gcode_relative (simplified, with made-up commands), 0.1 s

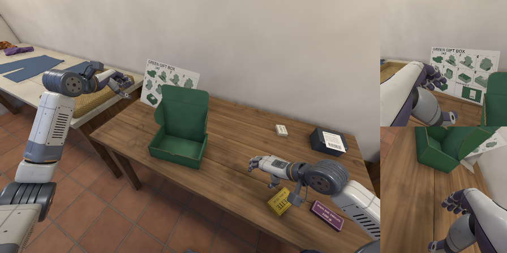R 364 -319 92, 10 -2 -99, 84 54 7, 73, tips 15 3 125, 21 91 126, 4 91 125, -12 92 121, -27 92 108. L 694 174 323, 26 -55 -80, -96 -4 -29, 58, tips 15 -10 124, 21 -83 126, 4 -83 125, -13 -83 122, -28 -86 109. Base. Head -7 45. Camera 131 -10 640, 70 -9 -70, -12 -99 0

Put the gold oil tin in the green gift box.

T1 G91 G1 X-13.5 Y-16.6 Z-5.5 A-3.2 B-0.7 C-1.5 S79.0
T2 G91 G1 X0.0 Y0.0 Z0.0 A0.0 B0.0 C0.0 S58.3
